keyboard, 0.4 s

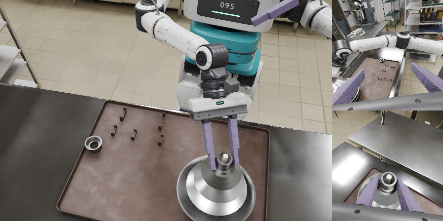R 137 682 364, 13 72 -68, -98 0 -19, 47. L 219 496 746, -86 49 -16, -18 1 98, 128. Camera 948, -1 79 61, 100 1 0

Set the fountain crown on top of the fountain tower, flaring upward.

R> z33
